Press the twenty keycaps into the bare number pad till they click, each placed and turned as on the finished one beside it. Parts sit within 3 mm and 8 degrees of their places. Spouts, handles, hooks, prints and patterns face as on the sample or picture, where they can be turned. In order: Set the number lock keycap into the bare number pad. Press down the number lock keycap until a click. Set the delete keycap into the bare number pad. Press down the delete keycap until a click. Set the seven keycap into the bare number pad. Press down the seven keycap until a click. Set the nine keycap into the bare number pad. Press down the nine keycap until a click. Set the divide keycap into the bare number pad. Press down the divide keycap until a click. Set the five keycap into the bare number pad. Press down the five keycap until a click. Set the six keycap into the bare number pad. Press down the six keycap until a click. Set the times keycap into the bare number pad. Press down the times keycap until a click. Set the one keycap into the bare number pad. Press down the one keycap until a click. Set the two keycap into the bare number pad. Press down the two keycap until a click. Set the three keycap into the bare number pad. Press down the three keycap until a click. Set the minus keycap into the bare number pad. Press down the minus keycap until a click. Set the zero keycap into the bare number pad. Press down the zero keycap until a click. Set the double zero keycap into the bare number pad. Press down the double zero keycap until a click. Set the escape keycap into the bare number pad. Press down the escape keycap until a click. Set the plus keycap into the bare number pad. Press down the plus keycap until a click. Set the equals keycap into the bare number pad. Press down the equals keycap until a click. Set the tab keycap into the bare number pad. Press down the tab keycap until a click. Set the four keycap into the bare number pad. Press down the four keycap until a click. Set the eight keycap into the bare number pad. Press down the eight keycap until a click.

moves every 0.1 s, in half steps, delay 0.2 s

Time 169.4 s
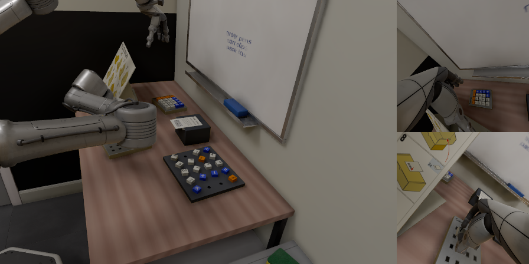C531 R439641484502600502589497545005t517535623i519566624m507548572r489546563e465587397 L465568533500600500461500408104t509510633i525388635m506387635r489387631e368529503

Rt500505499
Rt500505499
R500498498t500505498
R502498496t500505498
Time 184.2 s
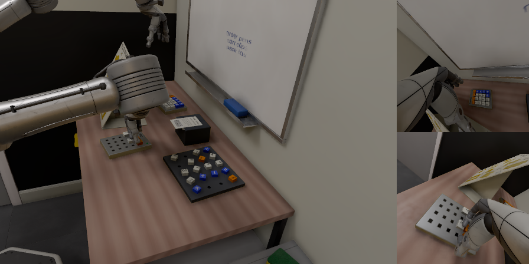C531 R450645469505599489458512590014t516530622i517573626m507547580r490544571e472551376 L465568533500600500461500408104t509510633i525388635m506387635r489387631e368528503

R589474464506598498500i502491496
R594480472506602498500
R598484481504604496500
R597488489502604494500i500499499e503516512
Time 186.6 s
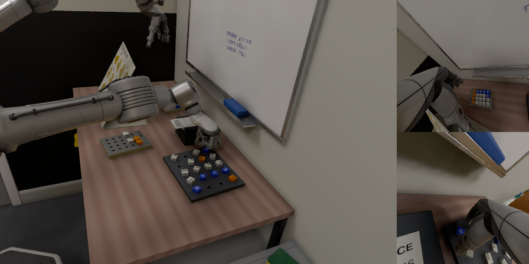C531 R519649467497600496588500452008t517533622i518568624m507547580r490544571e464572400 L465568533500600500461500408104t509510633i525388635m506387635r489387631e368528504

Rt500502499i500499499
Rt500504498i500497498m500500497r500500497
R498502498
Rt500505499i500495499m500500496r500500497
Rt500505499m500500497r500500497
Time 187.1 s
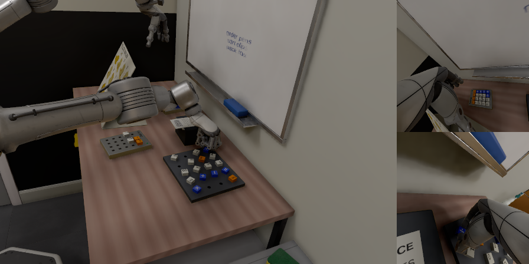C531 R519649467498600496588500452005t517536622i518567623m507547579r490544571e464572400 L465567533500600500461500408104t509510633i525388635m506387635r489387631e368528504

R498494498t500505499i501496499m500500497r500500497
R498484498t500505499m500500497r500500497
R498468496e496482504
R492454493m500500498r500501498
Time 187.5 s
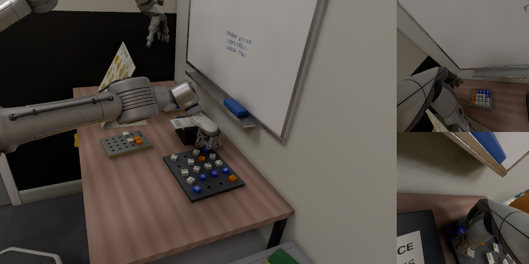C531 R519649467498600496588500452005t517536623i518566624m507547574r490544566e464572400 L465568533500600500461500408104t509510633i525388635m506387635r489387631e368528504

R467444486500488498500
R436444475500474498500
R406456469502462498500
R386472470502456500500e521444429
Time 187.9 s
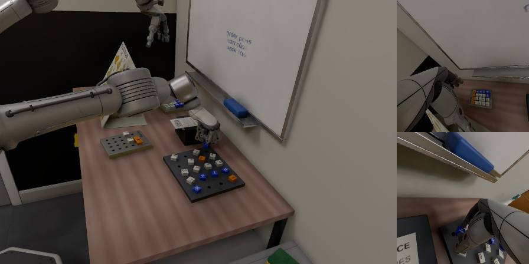C531 R516641466499600496589500454005t517536623i519566624m507547572r490545564e465564396 L465568533500600500461500408104t509510633i525388635m506387635r489387631e368528503

R377486477502452500500e512456447
R375494487502452500500e507470462
R374502497502450500500e504484478
R375504505502450502500e501492492
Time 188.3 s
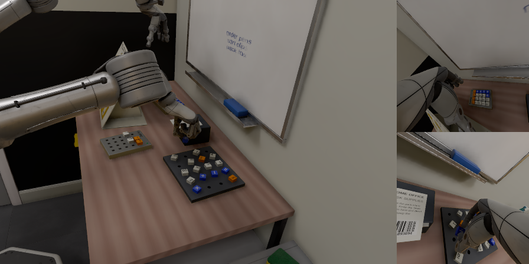C531 R495634460502600498599498483005t517536623i519566624m507547572r490545563e470551381 L465567532500600500461500408104t509510633i525388635m506387635r489387631e368528504

R375510513502450502500e497500508
R378514522502452502500e494508522
R392518527502456502500e494514528
R410520528502462502500e494520530
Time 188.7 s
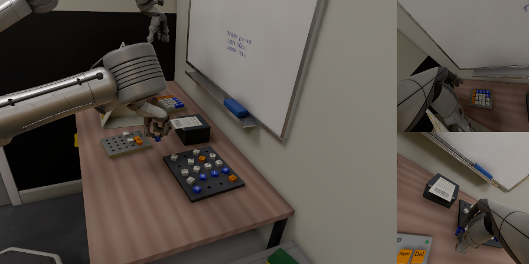C531 R469635461503600500598497519005t517536623i519566624m507547572r490545563e470548379 L465568533500600500461500408104t509510633i525388635m506387635r489387631e368528504

R436520522502474502500e494520528
R463518513502486502500
R486510505
hold
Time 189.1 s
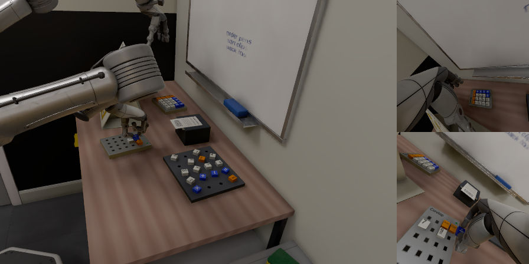C531 R451639466502600502590497544005t517536623i519566624m507547572r490545563e468550385 L465568533500600500461500408104t509510633i525388635m506387635r489387631e368528503

R498498500
hold
hold
hold
hold
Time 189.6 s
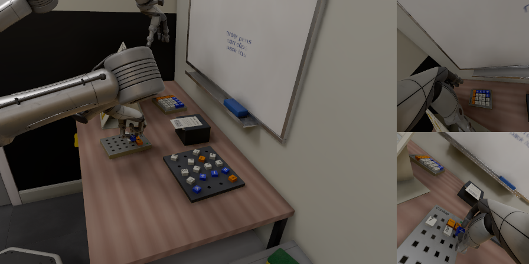C531 R449641467502600503589497546005t517536623i519566624m507547572r490545563e468552386 L465568533500600500461500408104t509510633i525388635m506387635r489387631e368528504

hold
R500498498
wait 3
R500512500
R498524500
R498524498500500502500
R498516498
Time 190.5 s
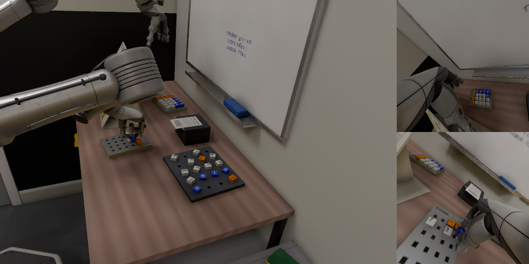C531 R449641467502600503589497546005t517536623i519566624m507547572r490545563e468552386 L465568533500600500461500408104t509510633i525388635m506387635r489387631e368528504

R500510498
R498508498
hold
hold
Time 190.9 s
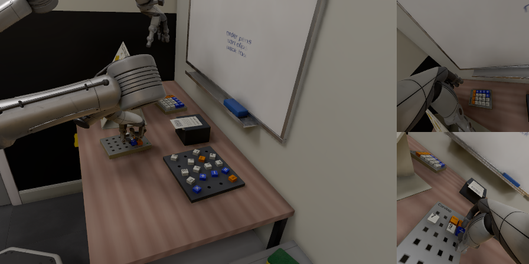C531 R449646467501600503589498546005t517536623i519566624m507547572r490545563e469556387 L465568533500600500461500408104t509510633i525388635m506387635r489387631e368528504

hold
hold
R500500498t500502499i500498499
Rt500499500i500499500
Ri500501500
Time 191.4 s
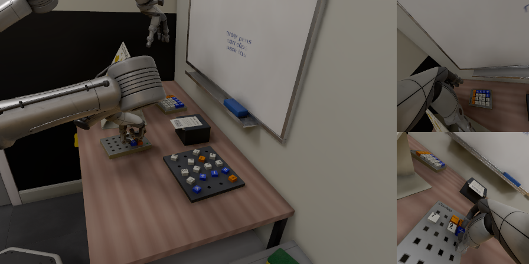C531 R449646467501600503589498546005t517536623i519566624m507547572r490545563e469556387 L465568533500600500461500408104t509510633i525388635m506387635r489387631e368528504

R498496498t500499500
R498492498t500498500i500503500m500500501r500500501
R498488498t499495500i499505500m500500504r500499504
R494486494496500506500i499504500m500500506r500499506
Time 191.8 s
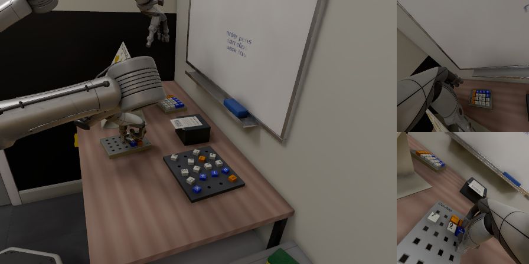C531 R449647467501600503589498546006t517535623i519567624m507547572r490545563e469557387 L465568533500600500461500408104t509510633i525388635m506387635r489387631e368528504

R489486489491500511500m499500506r500499505
R485492487489500515500r500500503e498484496
R485500487491500515500m500500502r500500502e498490498
R489510491493500510500
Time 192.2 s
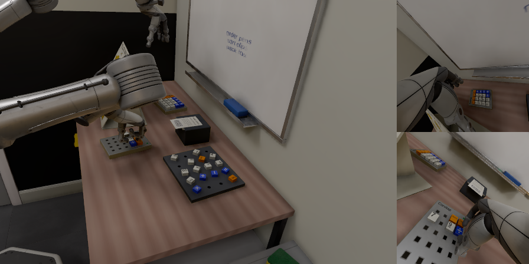C531 R448644466497600499589503546013t516530623i518571624m507547578r490543569e469554385 L465568533500600500461500408104t509510633i525388635m506387635r489387631e368528504

R494520496m500500501
R498526500
R498528498
R498526496
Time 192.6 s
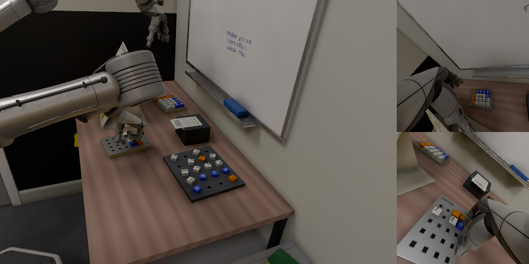C531 R446646464490599495588512545013t516530623i518570623m507547579r490543571e469554385 L465568533500600500461500408104t509510633i525388635m506387635r489387631e368528504

Ri499505504
Ri498507506
Ri498508507
R496516496i498509507
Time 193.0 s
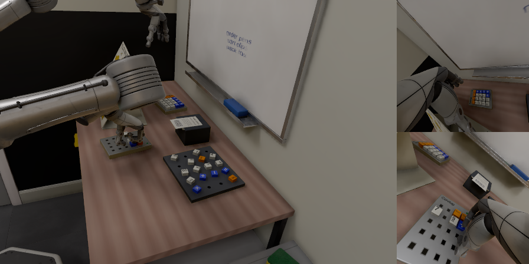C531 R446648465491599496589510545011t516530623i519567619m507547580r490543571e469556386 L465567532500600500461500408104t509510633i525388635m506387635r489387631e368528504

R498498494498498504500i497511508
R507478492498494502500i497512508
R541468483498478500500i497512506
R576468475498458498500e524478417
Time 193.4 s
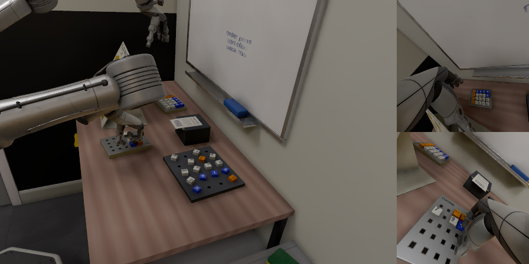C531 R446646464490599496588511546012t516530623i518569624m507547580r490543571e469555385 L465568533500600500461500408104t509510633i525388635m506387635r489387631e368528503

R603474465500444496500i501496497e525480397
R615480462502438494500i501493496e524488389
R621486460504434494500i501494497e517494395
R619490460506434496500e508492414
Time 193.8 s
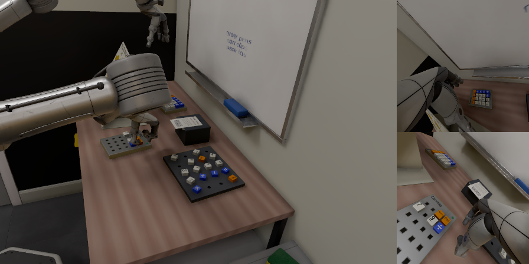C531 R463641459494600492569510571015t516530623i517576626m507547580r490543571e473550370 L465567533500600500461500408104t509510633i525388635m506387635r489387631e368528504

R609494463506442496500e500484446
R598496469504448496500e491470481
R588496472504452496500e490470505
R582494478504458496500e502506500
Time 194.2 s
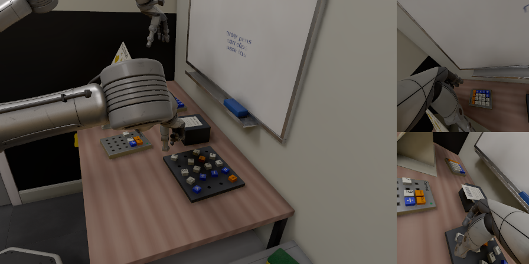C531 R487640452500600494532506595013t516530623i517572624m507547580r490543571e475547352 L465567532500600500461500408104t509510633i525388635m506387635r489387631e368528504

R572498479504462496500e519558479
R566504477502462498500e526594470
R574506473502458498500e525612482
R580508471504454498500
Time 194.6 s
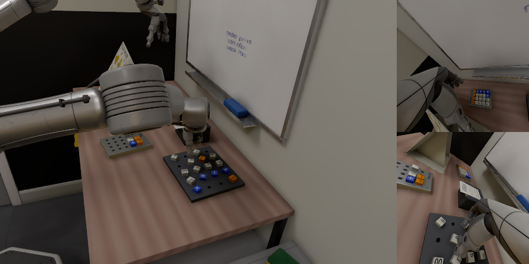C531 R504640447503600497502502600013t516530623i517572624m507547580r490543571e476548349 L465567533500600500461500408104t509510633i525388635m506387635r489387631e368528504

R562510476504462498500
R537510487504474498500
R516506495
hold
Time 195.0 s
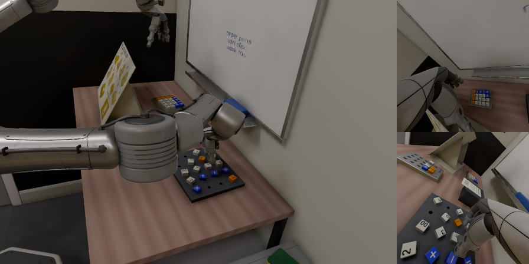C531 R519642442504600501474500597013t516530623i517572624m507547580r490543571e479568347 L466568532500600500461500408104t509510633i525388635m506387635r489387631e368528504

R498498500498500500500
hold
hold
hold
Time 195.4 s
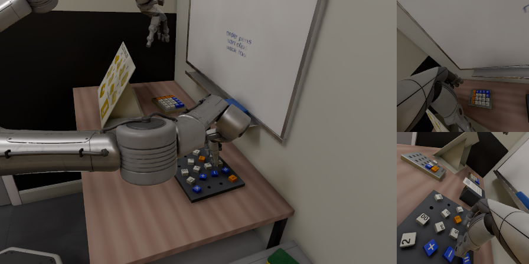C531 R521643442504600502471500596013t516530623i517572624m507547580r490543571e480571348 L465567532500600500461500408104t509510633i525388635m506387635r489387631e368528504

hold
hold
hold
R496496500
R496496502
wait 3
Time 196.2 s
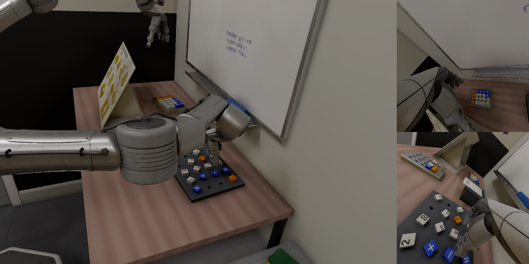C531 R521642442504600501471500596013t516530623i517572624m507547580r490543571e480570349 L465568532500600500461500408104t509510633i525388635m506387635r489387631e368528504

R492518497500498498500
R490538497t500503499i500497499
R492536499500498500500t501506500i501494500
R496520500
Rt501505500i501495500
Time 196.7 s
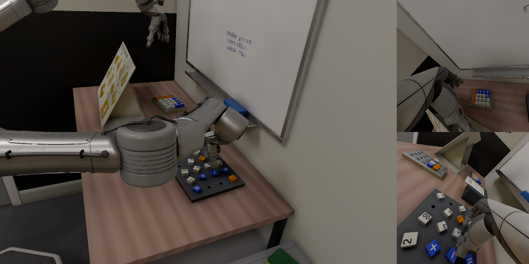C531 R520646442504600501471500596013t516531623i518572624m507547580r490543571e480573349 L465567532500600500461500408104t509510633i525388635m506387635r489387631e368528504

Rt500502500i500494500
Rt500503499i500497498
Rt501505498i501496497m500500497r500500497
hold
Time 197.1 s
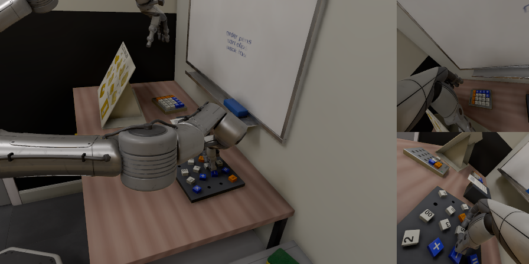C531 R519649442504600502470500595005t517535623i518566625m507547580r490543571e480574349 L465567532500600500461500408104t509510633i525388635m506387635r489387631e368528504

Rm500500496r500500497
Rt500504499i500496499m500500497r500500497
R498492500m500500497r500500497
R498482500
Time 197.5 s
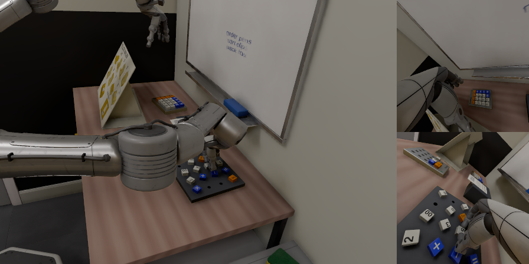C531 R520649442504600501470500595005t517536622i519566623m507547576r490544568e480574349 L465568532500600500461500408104t509510633i525388635m506387635r489387631e368528504

R496466500m500501497r500501498e500484506
R490452501e498474502
R463444513500498500500e498468500
R430448529500496502500e496462502
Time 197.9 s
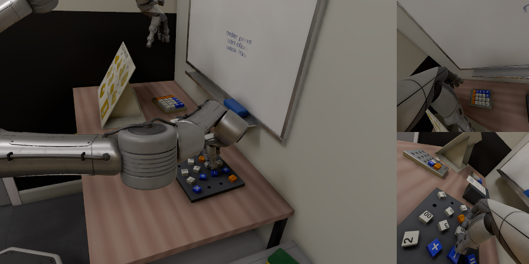C531 R520646442504600501470500595005t517535622i518566624m507547573r490544565e480572348 L465568532500600500461500408104t509510633i525388635m506387635r489387631e368528504

R403458539500494502500
R389474546500492502500
R380484548502492502500
R380492548502494504500e496476528
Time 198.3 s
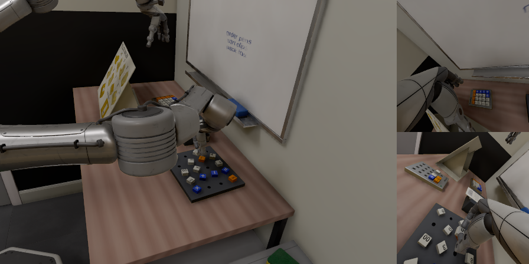C531 R507636447503600502468500595005t517535622i518566624m507548571r490545564e479564347 L465567532500600500461500408104t509510633i525388635m506387635r489387631e368528504

R380496548502494504500e495476540
R380498548500492504500e493478544
R380502548500492504500e492484552
R380504548502492502500e490484559
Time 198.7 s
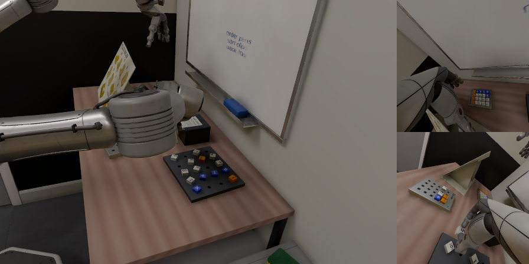C531 R483634457501600502463499593005t517535622i518566624m507548571r490545564e478557351 L465567532500600500461500408104t509510633i525388635m506387635r489387631e368528504

R380508548502492502500e487486565
R383512546502494504500e485488569
R393514541502494504500
R409516534502494502500
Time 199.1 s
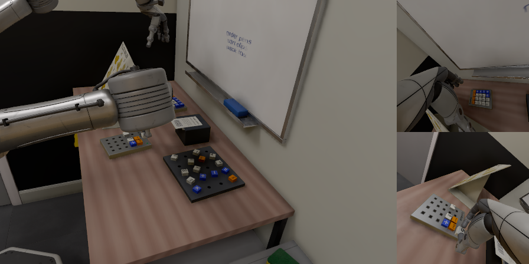C531 R458636467500600502458498591005t517536622i518566624m507548571r490545564e475552363 L465568533500600500461500408104t509510633i525388635m506387635r489387631e368528503

R436518522
R463516511500498502500
R484510503
hold
